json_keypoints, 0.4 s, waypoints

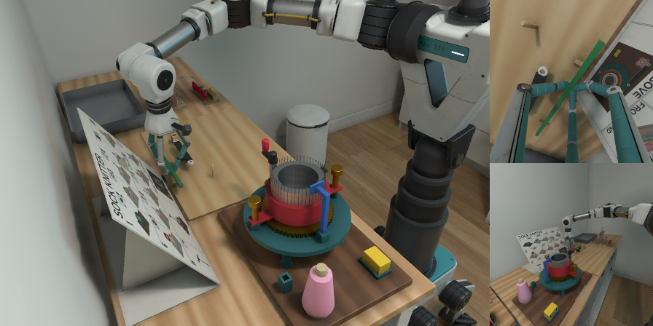R 624 -381 36, 0 -12 -99, 100 -9 1, 4, tips 0 -11 199, 4 6 197, -4 6 197. Base. Camera 863 452 648, -41 -70 -58, -85 53 -5
{"arm": {"points": [624.7, -366.3, 155.3, 612.2, -379.9, 36.2, 636.1, -382.1, 36.3], "thumb": [0.0, -11.0, 198.6], "index": [3.7, 5.9, 196.6], "middle": [-4.4, 5.8, 196.8]}, "base": [0.0, 0.0, 0.000]}

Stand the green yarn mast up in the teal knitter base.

{"arm": {"points": [624.4, -366.2, 217.7, 602.4, -379.0, 98.5, 645.3, -382.9, 98.7], "thumb": [0.0, 14.3, 188.7], "index": [-14.2, -13.3, 186.6], "middle": [15.8, -13.3, 185.8]}}
